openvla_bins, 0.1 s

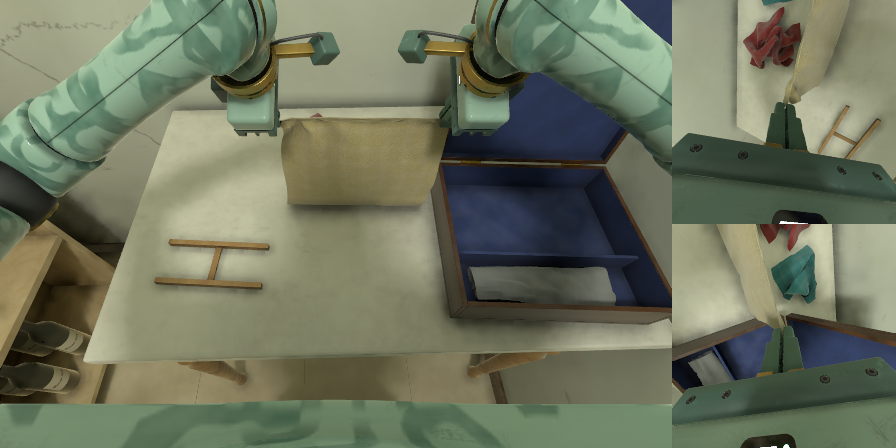R 163 -155 468, 0 9 100, 0 -100 9, 2. L -93 -156 470, 1 7 100, -1 100 -7, 1. Base. Head 0 58. Camera 565, 0 -53 -85

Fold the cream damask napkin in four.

128 136 130 125 128 128 8 128 136 130 124 128 128 5 128 128 128 128 128
